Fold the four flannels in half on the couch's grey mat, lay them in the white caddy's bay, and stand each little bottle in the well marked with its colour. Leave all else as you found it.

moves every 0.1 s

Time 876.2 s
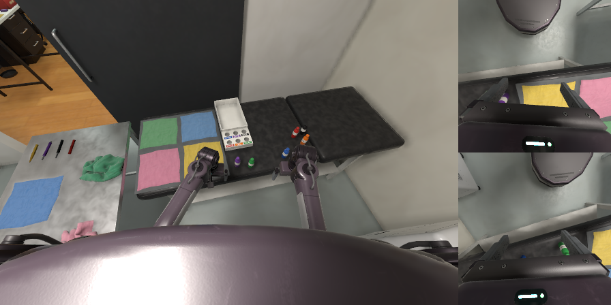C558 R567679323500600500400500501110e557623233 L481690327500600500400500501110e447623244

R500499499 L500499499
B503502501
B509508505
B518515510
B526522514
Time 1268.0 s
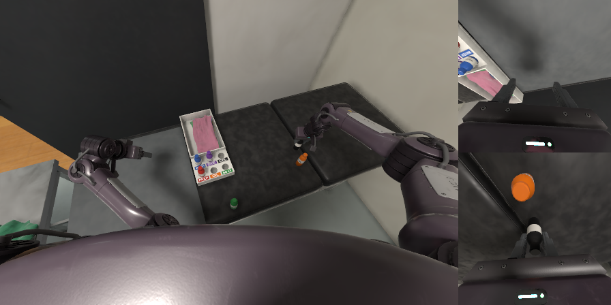C558 R593676373502597526400500508031e601576288 L405653341504591542400500510078e455619258

R490480497
R484480496500498500500
R479480495500496500500
R472482495500495500500
R467485494500495500500
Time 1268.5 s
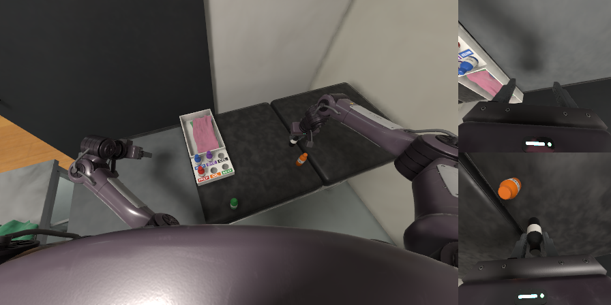C558 R581665371501597526400500502031e604572287 L405653341504591542400500510078e455619258

R461490493500494500500e494497507
R457494493500494500500e490499509
R454497492500493500500e487503509
R452498491500493500500e485503510
R452499491500493500500
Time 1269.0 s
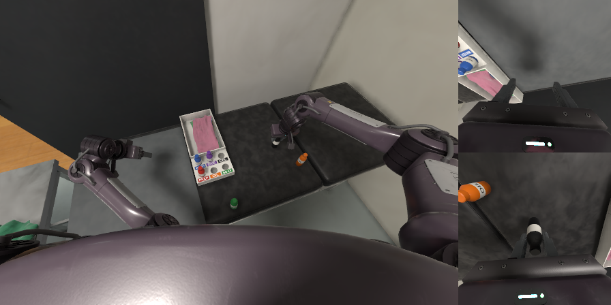C558 R556663368497597526401500489031e600572291 L405653341504591542400500510078e455619258

R452499492500492500500
R452499491500492500500
R452499491500493501500
R452499491500493500500
R452499491500492500500
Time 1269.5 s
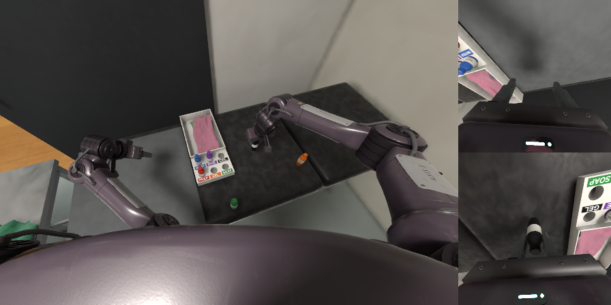C558 R529663363493597525403500474031e589575297 L405653341504591542400500510078e455619258

R452499492500492500500e470502512
R453499492500493500500e468500512
R454499492500493500500e468501510
R456501491500493500500e468503507
R460502492500494501500e469503505
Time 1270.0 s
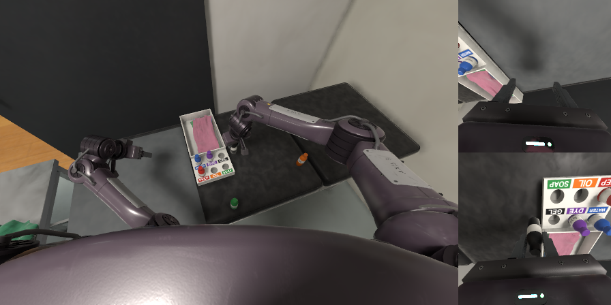C558 R504664359490597524408500461031e572577302 L405653341504591542400500510078e456619258

R466504493500495501500
R473506494501496500500
R479506495501496500500
R486506497
R492505498500499500500
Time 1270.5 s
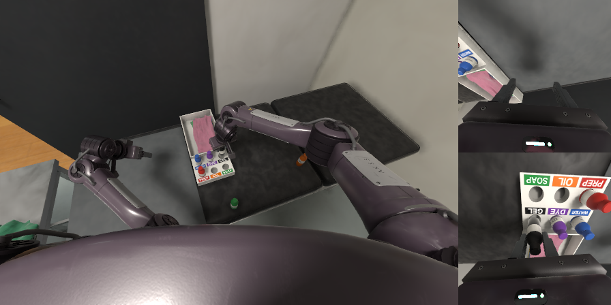C558 R491668357489597523411500455031e561579303 L405653341504591542400500510078e456619257

R497504498
R499502498
hold
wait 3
R502499500
hold
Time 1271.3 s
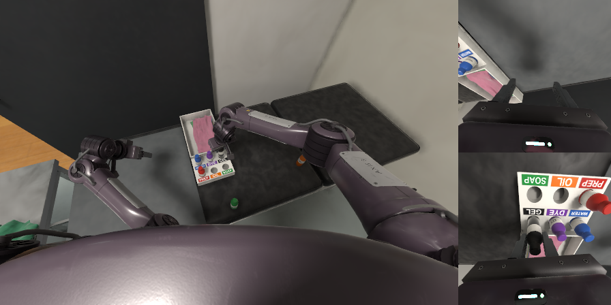C558 R490669357489597523411500455031e559579303 L405653341505591542400500510078e456619257

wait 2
R501499499
hold
R501500500
R501501500
R501502499
R501503499
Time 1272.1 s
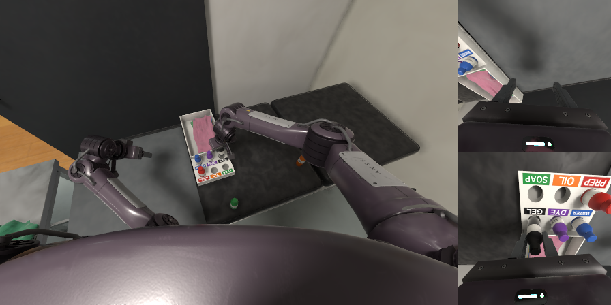C558 R491670358489597523411500455031e559579302 L405653341505591542400500510078e456619257

R501504499
R501505499
R501507499
R501508499
R501508499
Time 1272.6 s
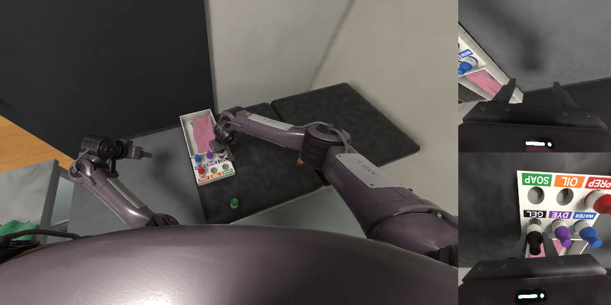C558 R491674358488597523411500455031e557581302 L405653341504591542400500510078e456619257

R501508499
R501508498
R501506499
R501503499
R501501499
